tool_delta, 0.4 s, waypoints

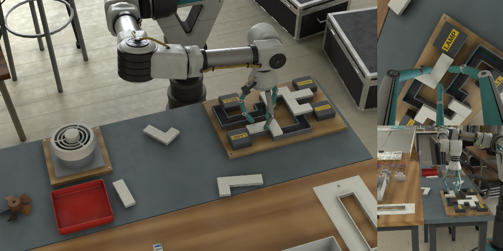R 184 1318 1364, 3 100 -4, -32 5 95, 44, tips 0 -28 200, 25 14 199, -25 14 199. Camera 1372, -2 70 72, 100 3 0

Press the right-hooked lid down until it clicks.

R492491495551491473480t500512499i487492498m513493498
